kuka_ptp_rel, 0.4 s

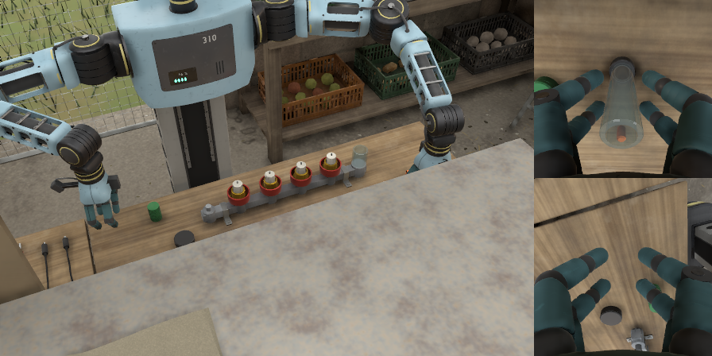R joints 93 91 -103 138 -97 84 63, 319 -307 890, 0 0 -100, -97 26 0, 28, tips 19 -22 131, 19 22 131, -19 22 131, -19 -22 131. L joints 98 67 -120 77 -81 69 -80, 489 466 830, 0 0 -100, 3 -100 0, 36, tips 18 26 131, 19 -26 131, -19 -26 131, -19 26 131. Torso joints 664. Base. Camera 1196 -219 1783, -67 24 -70, 37 93 -3

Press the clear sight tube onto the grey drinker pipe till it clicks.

R: PTP_REL {A1 -0.11, A2 -0.04, A3 -0.10, A4 -0.04, A5 -0.15, A6 -0.14, A7 0.02}
R: GRIP(28.2)
L: PTP_REL {A1 -0.42, A2 -0.23, A3 -0.12, A4 -0.42, A5 0.17, A6 -0.47, A7 -0.23}
L: GRIP(33.7)
L: SET_thumb({thumb_x 0.2, thumb_y -3.2, thumb_z -0.2})
L: SET_index({index_x 0.0, index_y 3.1, index_z -0.2})
L: SET_middle({middle_x 0.0, middle_y 3.2, middle_z 0.0})
L: SET_ring({ring_x 0.0, ring_y -2.8, ring_z 0.0})
SET_torso({t1 0.9})
